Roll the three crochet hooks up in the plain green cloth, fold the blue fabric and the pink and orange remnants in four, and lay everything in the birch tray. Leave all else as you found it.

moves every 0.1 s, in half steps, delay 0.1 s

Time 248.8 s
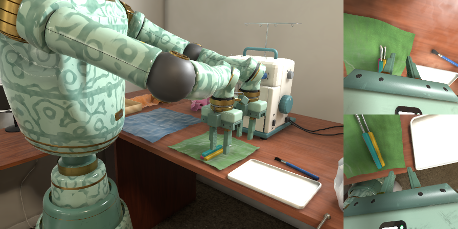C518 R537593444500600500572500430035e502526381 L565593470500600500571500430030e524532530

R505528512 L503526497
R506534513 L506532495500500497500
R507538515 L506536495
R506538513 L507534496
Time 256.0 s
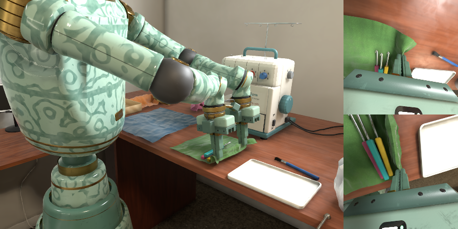C518 R537600451513598487570482431002e502529393 L564599472513598487570481431002e517537541

R492492506486500486500 L489490509487500488500
R492492506486498486500 L489494509486500486500
R492492506486500486500 L489496509487500485500
R491494508486500486500 L489496509487500485500
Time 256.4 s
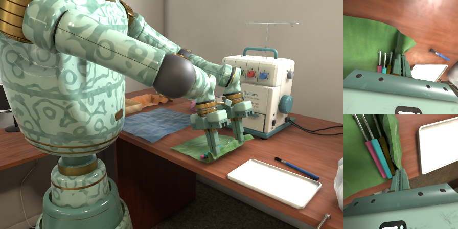C518 R536599453523594477567467434002e503527398 L562597474523595477568467434002e512539550

R489494509486500486500 L489496509486500486500
R491494511487500485500 L489496509486500486500
R492496509488500486500 L488498510486500486500
R491498508487500488500 L488500510487500488500
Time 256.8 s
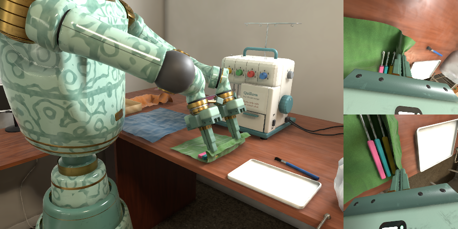C518 R534598455533589467563454438002e503527404 L560596476533589468563454438002e506540558

R489498509486500486500 L489500512486500486500
R491498508486500486500 L489502512487500485500
R491500508486500486500 L486502512487500485500
R491500508486500486500e490512532 L488502510487500488500
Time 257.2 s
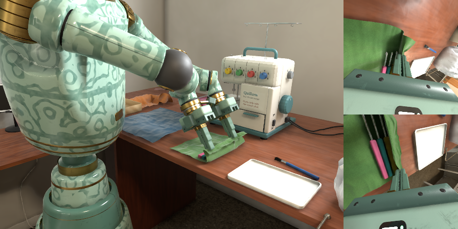C518 R532597456541581459558441443002e502527412 L557596479542581459558442443002e499541565

R491498508488500489500e488518523 L491502508488500489500
R494498505494500492500e489518512 L494502505492500491500
hold
R498500501499500498500 L497498500
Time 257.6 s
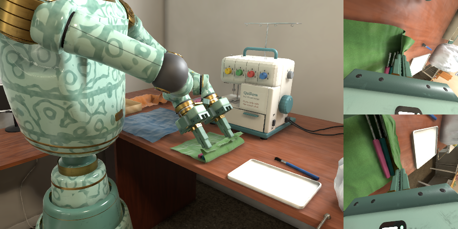C518 R531597458547575453554434447002e500530415 L556597480547575454554434447002e495541568

R500500500
hold
hold
hold
R497502503 L498502501499500498500
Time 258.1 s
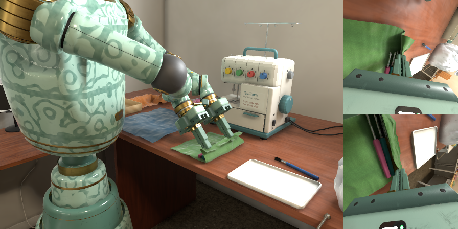C518 R530597458547574453553433448002e500530415 L555597480547575454553434448002e495541568

R494504505499500498500 L495504504
R491506508496500495500 L491506508496500498500
R489506509496500495500e488518513 L489506509495500497500
R489508509497500497500e484524509 L488508510496500495500
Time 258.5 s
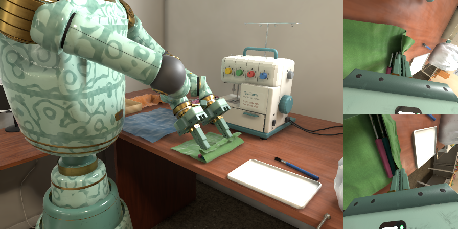C518 R529599459549573451552431449002e498532418 L554598482549573452552431449002e492541570

R490510506497500497500e485522507 L489510509
R492508506497498497500e489514509 L492508506497500497500
R494506505 L495506504
L497502503
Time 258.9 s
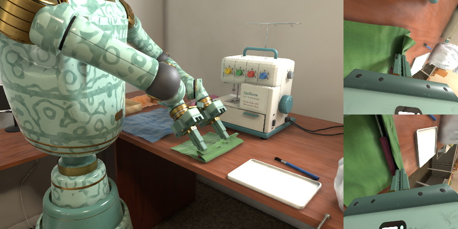C518 R527600461550571451551430450002e496536419 L552600483550571450551430450002e490542571

hold
hold
hold
R500498500503500503520 L498498501504500505520
R498498501506500508500 L498498501508500509500
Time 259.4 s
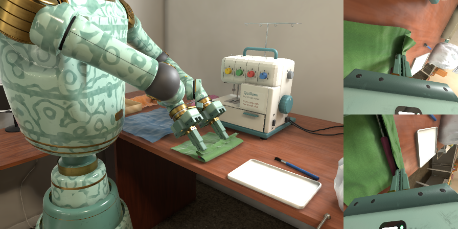C518 R527601461550571451551430450002e496536419 L552600483550571451551430450002e490542571

R497496503513500512500 L496496501512500511500
R497496503516500515500 L494494502514500514500
R497496503516500515500 L494494502517500517500
R494496502516502515500 L495496504517500517500
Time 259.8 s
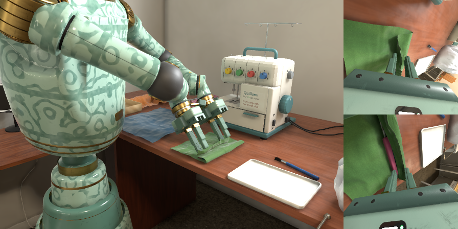C518 R527600461542581459558442443022e498534414 L551599484542581459558442443022e495539569

R494496502517500517500 L495496504517500517500
R495498504516500518500 L495496504516500515500
R495498504512500514500 L497498503512502514500
R497498503509500508500 L497498503509500511500
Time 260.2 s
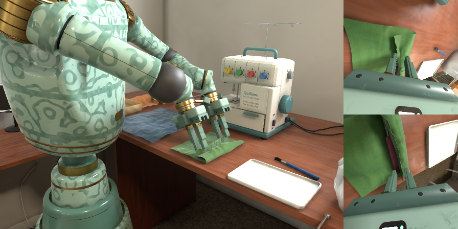C518 R526599462531590468564456437022e499534409 L551599485532589468564455437022e500538566

hold
hold
hold
hold
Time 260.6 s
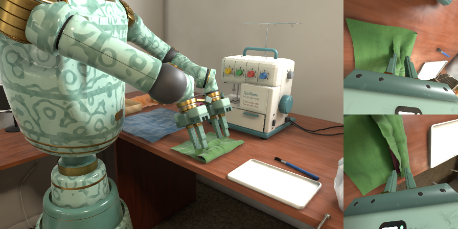C518 R526599462530591470565458437022e499534407 L550598485530591470565458437022e501538565

R502500499505500506500 L500500497504500505500
R504502499509500511500 L500502494511500509500
R507502496516500515500 L502502490516500515500
R510504497518500519500 L502502490520500520500
R509504498521500522500 L502502490521500522500
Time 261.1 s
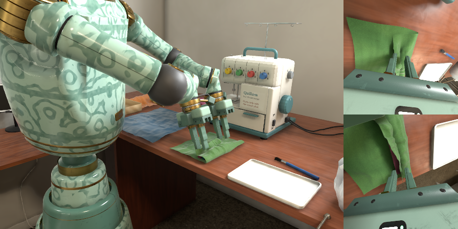C518 R527599462522595478568469433022e500535403 L551599484522595478568469434022e507538559

R506506498521500522500 L501504492521500522500
R503508500521500522500 L499506493521500522500
R500510503520500520500 L497508497520500520500
R495510507516502515500 L493508504516500515500
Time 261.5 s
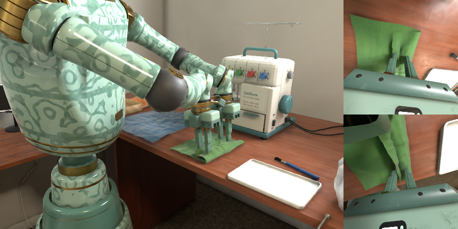C518 R528601462506600493571491430022e498537398 L551600482506600494571491430022e514537548

R489508512511500509500 L488506510511500509500
R485504516 L483504514
R483502517 L482502516501500502500
R483500517 L480502517
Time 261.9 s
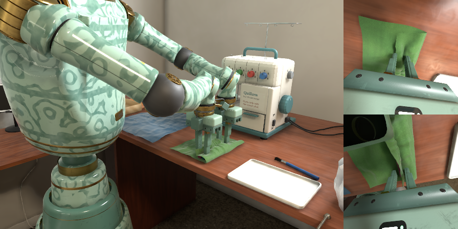C518 R526603465500600500572500430022e497539398 L548602484500600500572500430022e515537548

R482500516 L483500517
R482502516 L483500517
R482500516 L483498517
R482496516 L485496516
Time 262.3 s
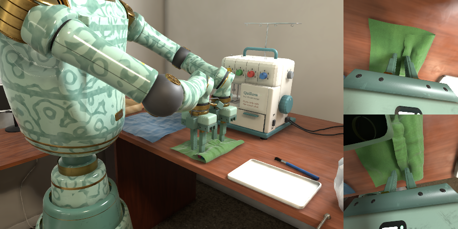C518 R523603468500600500571500430022e497539400 L545602488500600500571500430022e512536553

R482492516 L486492517
R483490514 L489490518
R482488513 L490488519
R483488511 L490488516
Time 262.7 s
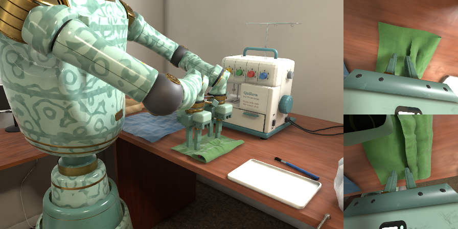C518 R519601471500600500572500430022e497539402 L542600492500600500572500430022e511535557

R483488511 L490488516
R482490513 L489488518
R483490514 L487490519
R482490516 L487492516
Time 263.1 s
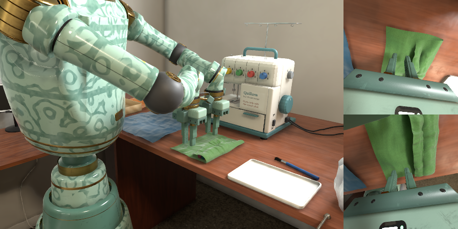C518 R515599474500600500572500430022e498538403 L540598496500600500571500430022e509533561

R482492516 L487492516
R483492514 L486490517
R485492513 L489492518
R486494512 L490494513
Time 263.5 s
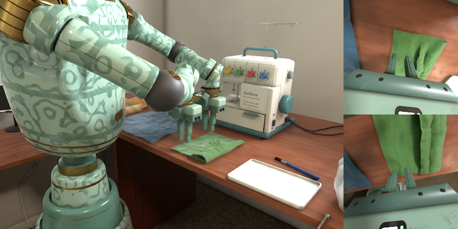C518 R512597477500600500572500430022e498538406 L537596499500600500572500430022e507531565

R489496509 L492496509
hold
L498498501
hold
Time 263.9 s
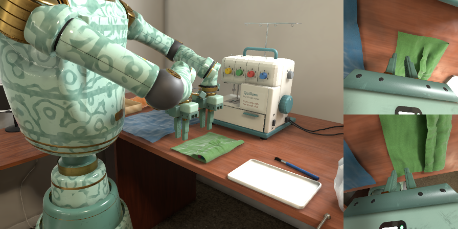C518 R510597479500600500572500430022e498537407 L536596501500600500572500430022e506530566

hold
R497516500500502500503 L500516500500500500503
R496532501 L502534499
R497540503500500500500 L502540499
R497536503 L500536500
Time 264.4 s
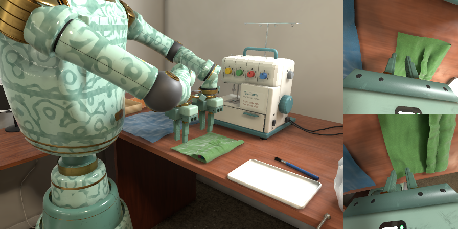C518 R510601479500600500571500430025e496540407 L536601501500600500571500430025e506533565

R496522501 L500522500
hold
R500500500
hold
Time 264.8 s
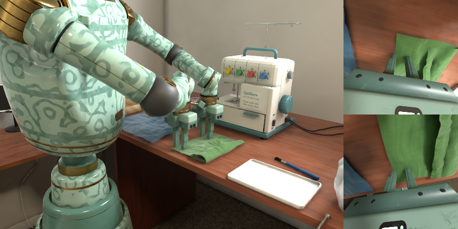C518 R509605479500600500571500430025e495542408 L537604501500600500571500430025e505534564

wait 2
L497500500
R499502498 L497502500
R499504498 L500504500
R500506500 L500506500
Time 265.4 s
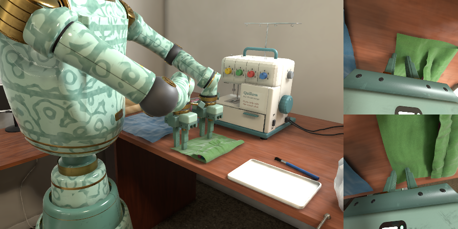C518 R509606479500600500571500430025e495542408 L537605501500600500572500430025e505534564

R500506500 L500506500
R500506500 L499506498
L500506500
hold
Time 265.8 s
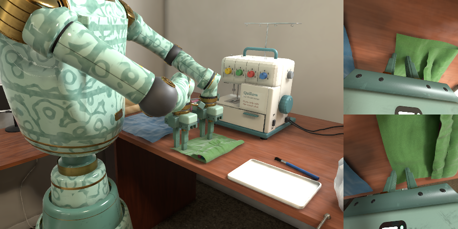C518 R509606479500600500571500430025e494542408 L537606501500600500572500430025e505535564

hold
R500504500 L498504501
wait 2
R500504500500500500496 L498504501500502500496
hold
R499504498500500500496 L498504501500500500496
hold
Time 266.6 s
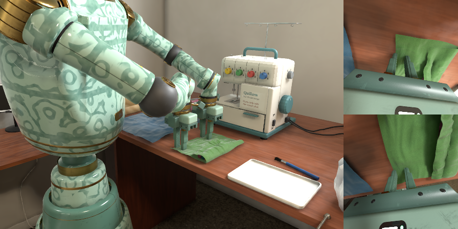C518 R509606479499600500571501430017e494542408 L537606501500600500571500430017e505535564

R499504498499500498496 L500506500501500502496
hold
R502506499500500500497 L498504501500500500496
hold
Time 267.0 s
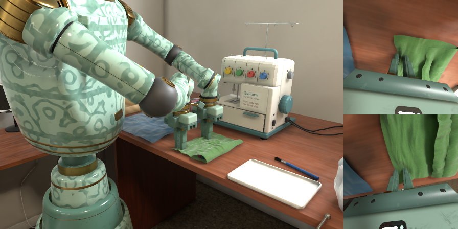C518 R509606479500600500571500430010e494542408 L537606501500600500571500430008e505535564

R500504497498500501497 L498504501500500500497
hold
R500506500499500498497 L497506500501500502497
hold
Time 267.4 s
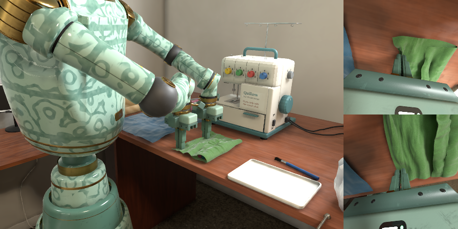C518 R509606479499600500572501430000e494542408 L537606501500600500571500430001e505535564

L498504501
L498504501500500500506
R499504498
L498506501
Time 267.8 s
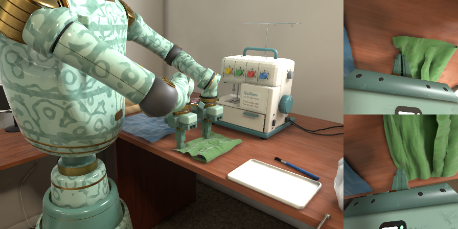C518 R509606479500600500572500430000e494542408 L537606501500600500571500430002e505535564

hold
hold
R500506500 L498504501
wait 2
L498506501
R500504497
hold
R500504500
R500506500
L498504501
hold
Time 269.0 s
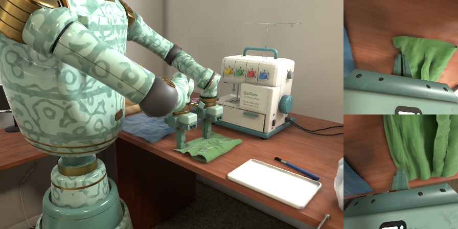C518 R509606479500600500572500430000e494542408 L537606501500600500571500430002e505535564

hold
R500498500500502500500
R500490497
R503484497
R503484497
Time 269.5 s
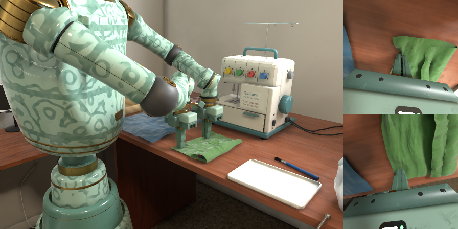C518 R509604479500600500571500430000e495541407 L537606501500600500571500430002e505535564

R502490499
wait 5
R500500500
hold
hold
R502500499500500500532
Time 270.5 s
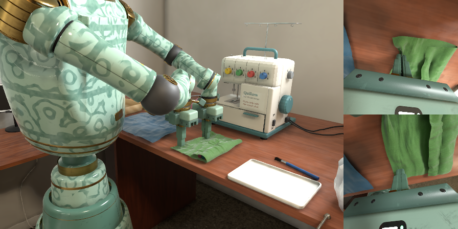C518 R510603479500600500571500430000e496541407 L537606501500600500571500430002e505535564

R503500497
R506500495
R509500495
R509500495
